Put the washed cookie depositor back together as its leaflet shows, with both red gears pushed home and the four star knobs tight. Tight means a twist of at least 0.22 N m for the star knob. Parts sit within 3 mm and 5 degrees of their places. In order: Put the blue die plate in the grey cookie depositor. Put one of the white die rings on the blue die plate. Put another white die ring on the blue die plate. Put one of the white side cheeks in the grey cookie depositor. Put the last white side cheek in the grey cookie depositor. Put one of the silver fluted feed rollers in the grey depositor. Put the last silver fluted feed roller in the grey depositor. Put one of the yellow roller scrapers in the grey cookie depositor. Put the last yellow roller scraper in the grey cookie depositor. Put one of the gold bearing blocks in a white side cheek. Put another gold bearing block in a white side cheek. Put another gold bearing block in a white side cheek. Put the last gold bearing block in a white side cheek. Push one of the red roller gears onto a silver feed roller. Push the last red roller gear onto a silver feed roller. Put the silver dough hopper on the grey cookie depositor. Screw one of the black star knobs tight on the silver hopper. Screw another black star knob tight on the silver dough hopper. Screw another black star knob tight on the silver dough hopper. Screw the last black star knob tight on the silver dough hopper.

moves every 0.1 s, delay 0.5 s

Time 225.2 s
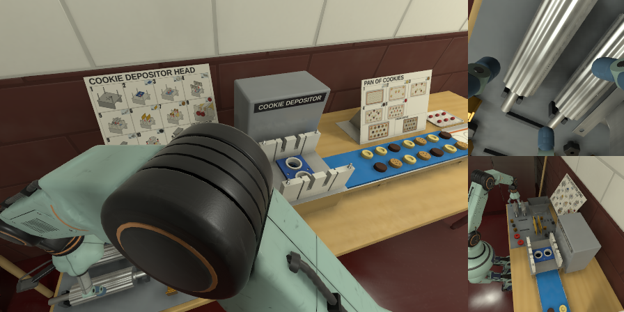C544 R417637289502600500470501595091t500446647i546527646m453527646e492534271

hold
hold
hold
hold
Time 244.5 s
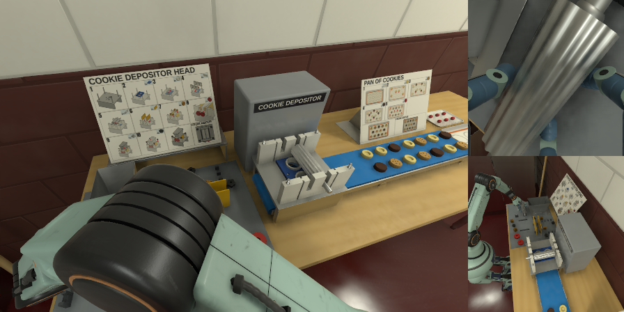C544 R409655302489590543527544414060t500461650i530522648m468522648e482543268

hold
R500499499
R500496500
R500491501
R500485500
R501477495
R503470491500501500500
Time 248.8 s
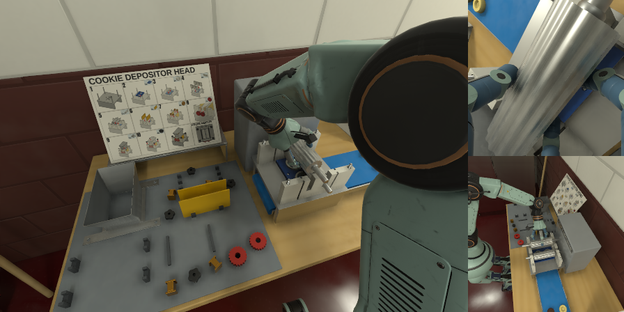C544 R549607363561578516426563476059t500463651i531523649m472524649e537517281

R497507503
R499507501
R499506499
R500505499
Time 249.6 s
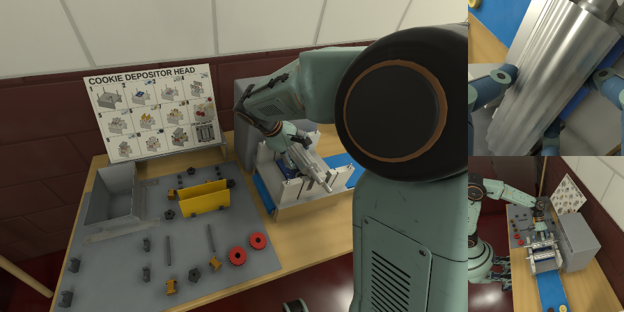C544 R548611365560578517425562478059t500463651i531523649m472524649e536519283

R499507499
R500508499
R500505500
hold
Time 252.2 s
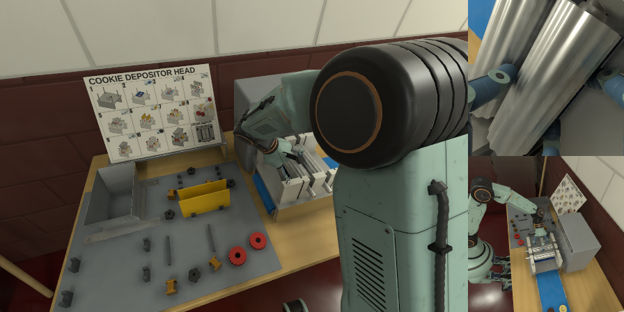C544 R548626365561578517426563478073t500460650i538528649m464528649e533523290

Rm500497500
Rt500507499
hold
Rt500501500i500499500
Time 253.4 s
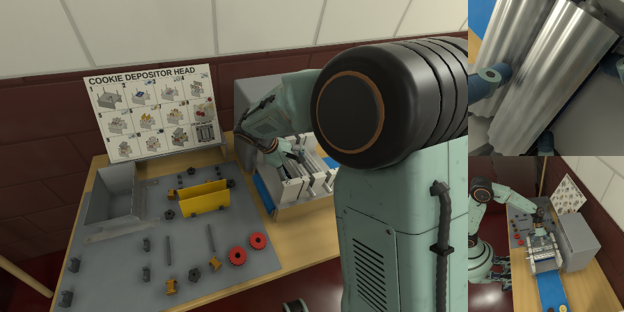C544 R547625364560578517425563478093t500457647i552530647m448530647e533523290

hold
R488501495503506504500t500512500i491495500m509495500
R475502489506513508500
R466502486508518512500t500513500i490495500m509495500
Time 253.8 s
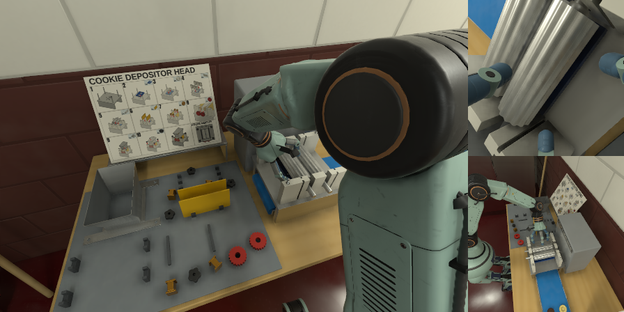C544 R542618363560578517425563478093t500457647i552530647m448530647e533521286

R461502486510522515500t500511500i490494500m510494500
R458503487510525515500t500506500i490494500m510494500
R455503487508527515500t500505500i490494500m510494500
R452504488507528516500i489494500m511494500
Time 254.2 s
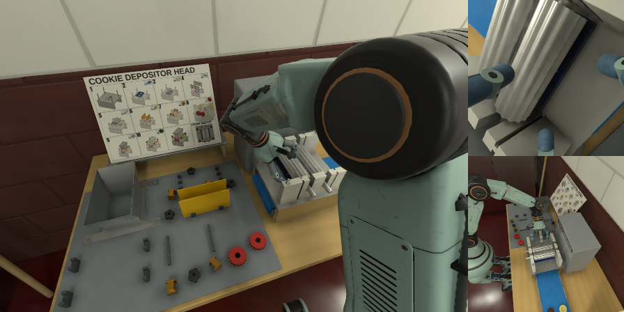C544 R538618361558580516422560484083t500463647i549528647m452528647e533521286

R451505489506529516500i489494500m511494500
R451506489505529515500i489493500m511493500
R450507490504529514500t500503498i496497498m505497498
R453508491502529513500t500512494i486491493m515491493
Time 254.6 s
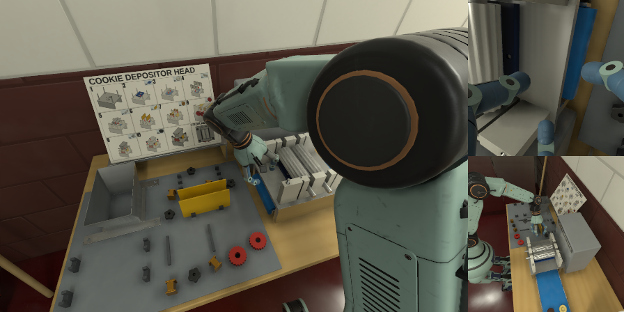C544 R520620355546588510412543521057t500475647i537521647m463521647e530520284

R455510492501530513500t500502499i496498499m504498499
R461511493500528512500t500507498i488493496m512493496
R469511495500525511500t500510495i484491492m516491492
R479510497499521509500t500494502i503502502m497502502
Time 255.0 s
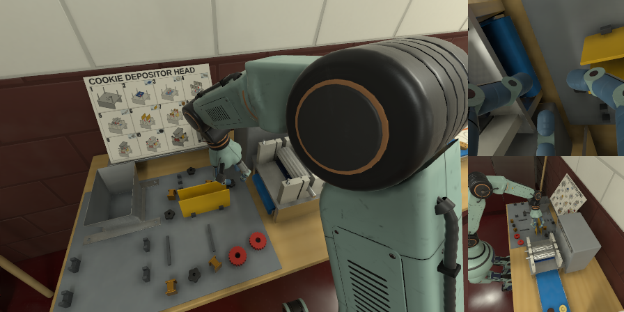C544 R499622350529596503423521560037t500477647i525514647m475514647e526522285

R488510498499516507500i508505505
R494512500499509504500t500488505
R499512500
R500508500500501501500m498501501
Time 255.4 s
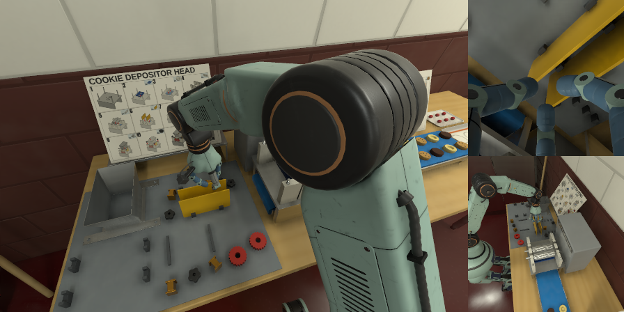C544 R480626346512599496452509587017t500485644i515508643m485508643e522525287

hold
hold
hold
R500505499
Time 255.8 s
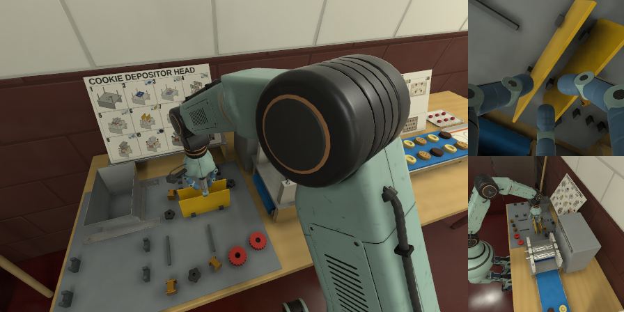C544 R475631345504600493470508595027t500478646i519511646m481511646e520526289

R501510498501500500500
R501514499
R500515500
R500514500
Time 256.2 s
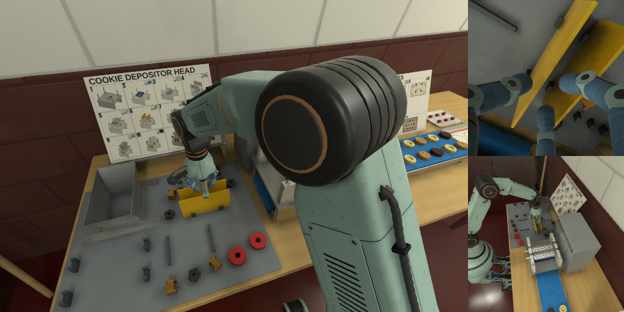C544 R475632345503600493470507595029t500477646i519511646m480512646e520527290

R500511500
hold
R500501500
R500500500
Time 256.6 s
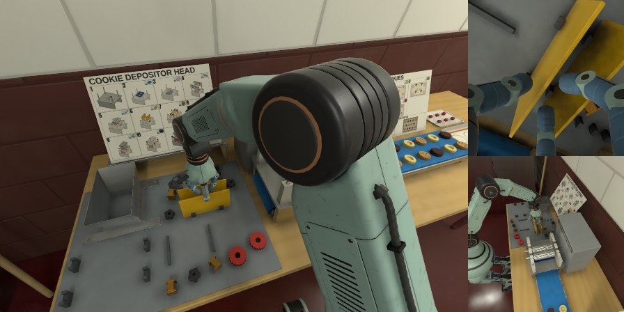C544 R475637345503600494470506595029t500477646i519511646m480512646e520528291

hold
Rt500505500i496498500m504498500
hold
Rt500505500i496498500m504498500
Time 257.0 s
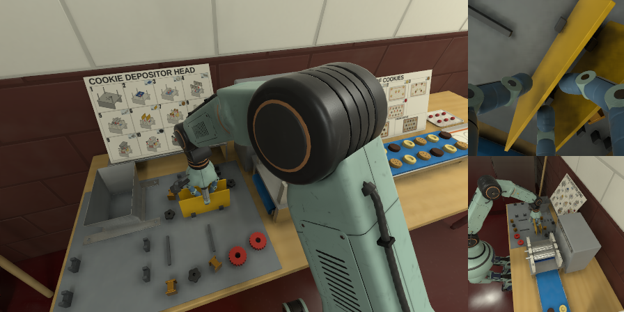C544 R475641345503600494470506595029t500477646i519511646m480512646e519529292

Rt500505500i496497500m504498500
Rt500505500i496497500m504498500
Rt500505500i496497500m504497500
Rt500505500i495498500m504497500
Rt500505500i495498500m504497500
Rt500505500i495497500m504498500
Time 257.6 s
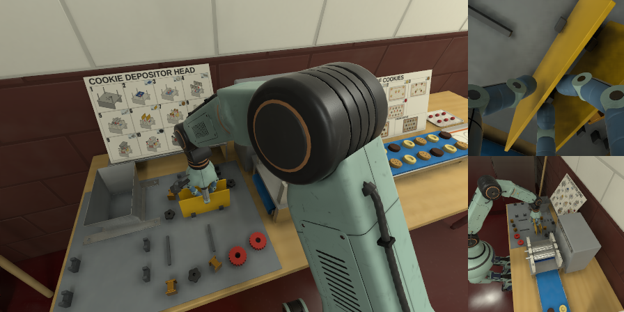C544 R475641345503600494470506595021t500482646i516510647m483510646e519529292

Rt500499500i495497500m501500500
Ri494496499
Rt500506497i494496496m505496497
Rt500515493i486491490m515491491
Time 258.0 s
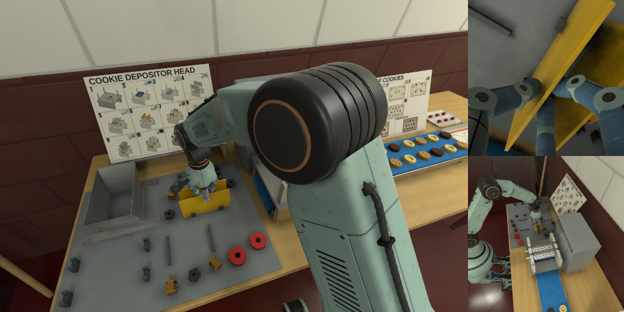C544 R475641345503600494470506595011t500488647i512507647m488507647e519529292

Rt500522488i478486482m523486483
Rt500523486i476484479m524485481
Rt500522487
Ri477484480m522485482
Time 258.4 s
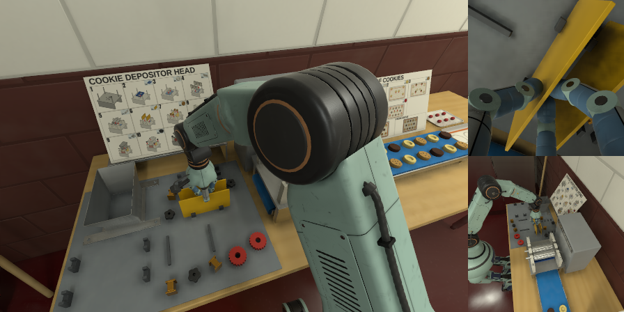C544 R475640345503600494470506595007t500488647i508506648m490507647e519529292

hold
hold
R500486500
R500472500500501500500
R505468501500504500500
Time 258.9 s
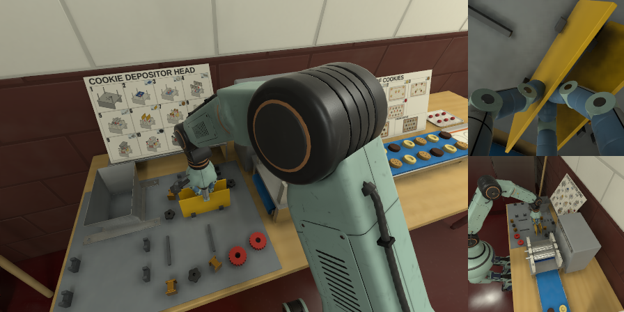C544 R475641345503600494470506595000t500491646i505505646m494505645e519529292

R512470503500508500500
R523468507501512499500
R535464511501515499500
R543462512501517499500
R546461512501518499500i478483481
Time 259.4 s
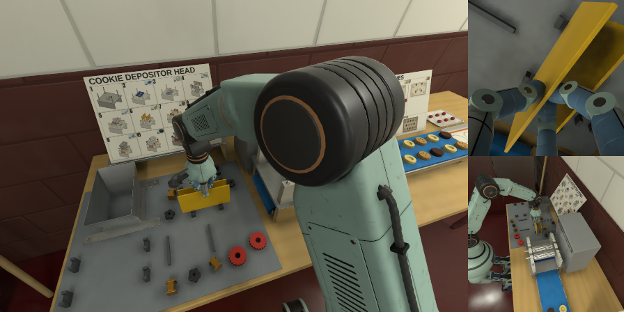C544 R476633345503600494472506596000t500491646i504505646m494505645e520527290

R548462512501519499500
R549464512501520499500
R550466513501521499500
R551468513501523498500
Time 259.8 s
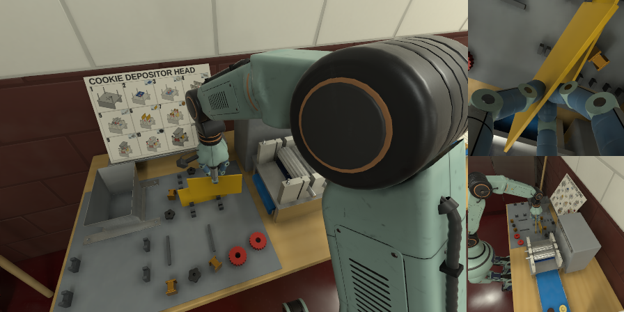C544 R487619348502600495490505599000t500491646i504505646m494505645e527522285

R552471513501524498500
R555473513501525499500
R556478514501526499500
R558482515502527499500
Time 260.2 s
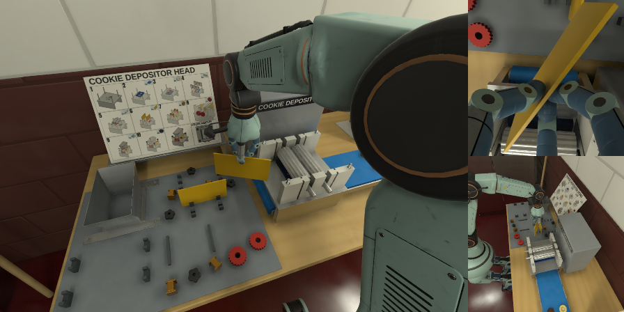C544 R508602354501600496520503598000t500491646i504505646m494505645e537516278

R558488516502527499500
R558492517501528499500
R554498517501526499500
R548502516501524499500
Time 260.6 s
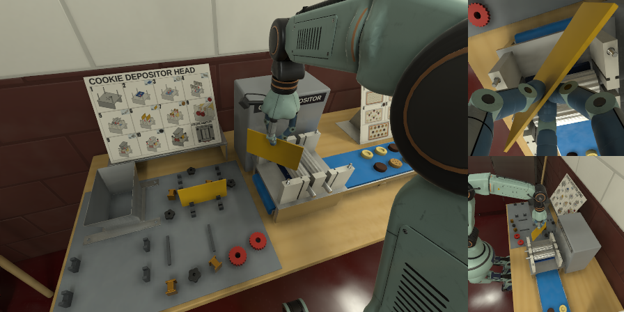C544 R531590359501600497554502584000t500491646i504505646m494505645e542514276

R537505513501521499500t501522486i479482481m522485483
R525508509501516499500t501522486m523485482
R512512505501509499500
R503513502
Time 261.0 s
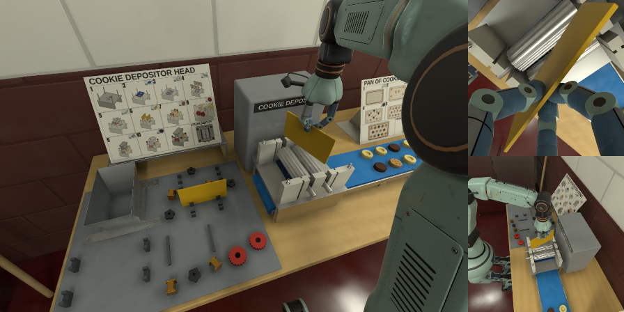C544 R556585366501600499583500555000t500491646i504505646m494505645e547516279

R500509500
Rt501522486i480483482m523486482
hold
hold
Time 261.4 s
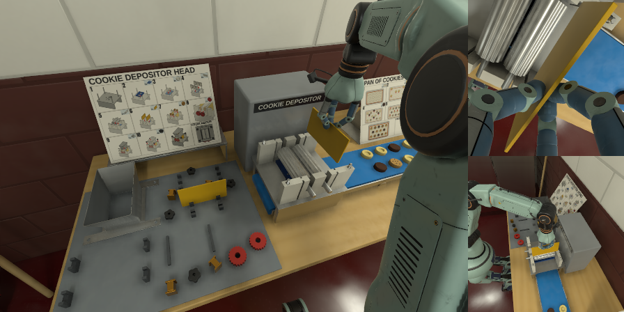C544 R571588371501600500595499530000t500491646i505505646m494505645e552519286

R500501500499500502500
R500503500498499505500
R500504500
R500504500
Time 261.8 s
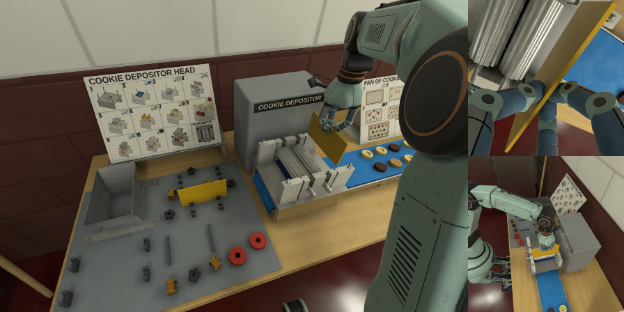C544 R571591371501600500596498529000t500491646i505505646m494505645e552519286

R500504499
R500504500
R500503500
R500503500
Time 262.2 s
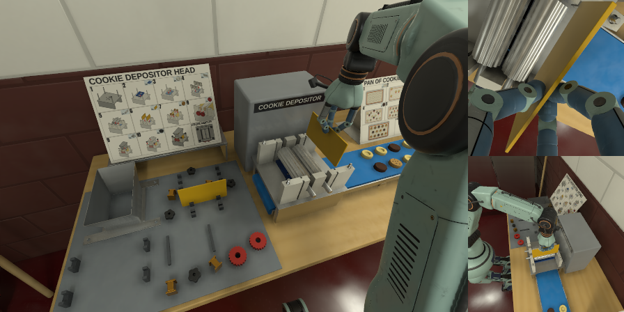C544 R571592371497600499595503530000t500491646i505505646m494505645e553520288

R500503500
R500504500
R500505500
R500505500
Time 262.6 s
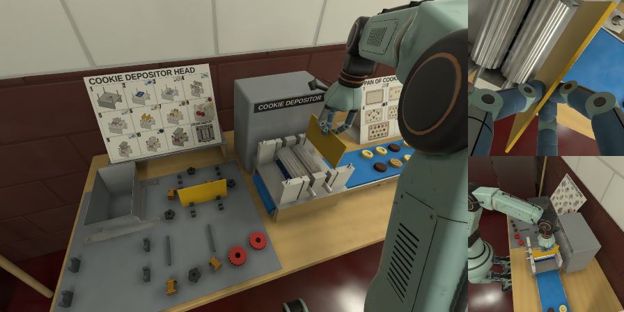C544 R571593371497600499595503530000t500491646i505505646m494505645e553520288

R500503500
hold
hold
R500506500
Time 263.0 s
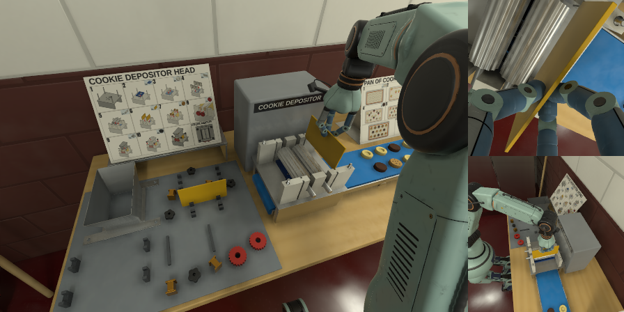C544 R571595371497600499595503530000t500491646i505505646m494505645e553520288

R500513500
R500518500
R500520500
R500521499
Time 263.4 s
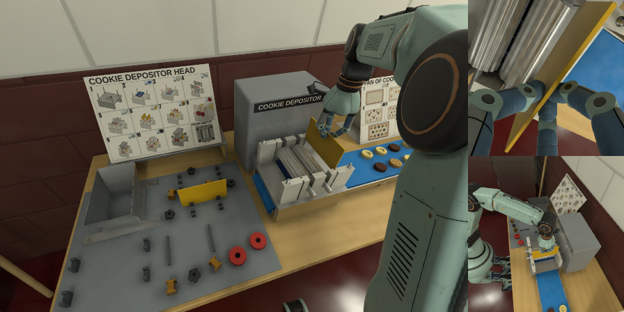C544 R571596371497600499595503530000t500491646i505505646m494505645e553520288

R500522499
R500521500
R500519500
R500516500
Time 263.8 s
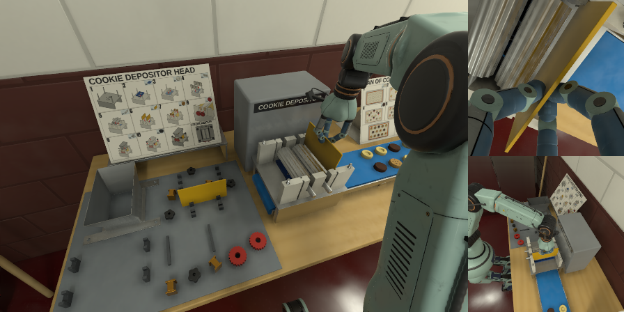C544 R571602371497600498595503530000t500491646i505505646m494505645e553521289

R499512500
R500508500
R500505500t501522486i480483483m522485482
hold
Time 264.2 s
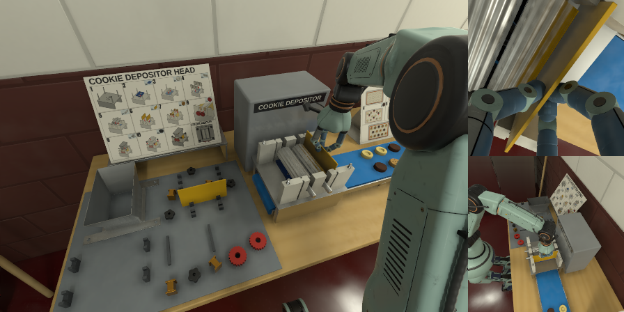C544 R571612371497600498595503530000t500491646i505505646m494505645e554522291

Rt501523485
hold
hold
R500500500t501512494i489491493m512492492
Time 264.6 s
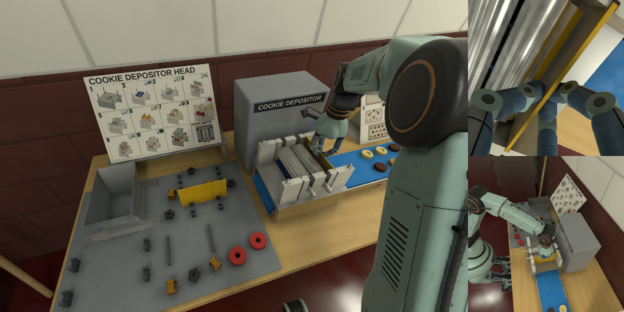C544 R571617371497600498595503530000t500491646i505505646m494505645e554523293

Rt500499500i499500500m501500500
Rt500498500i502501500m498501500
Rt500496500i503502500m497502500
Rt500496499i506502499m496501499
Rt500496500i506501500m496501501
Ri506500500m496500501
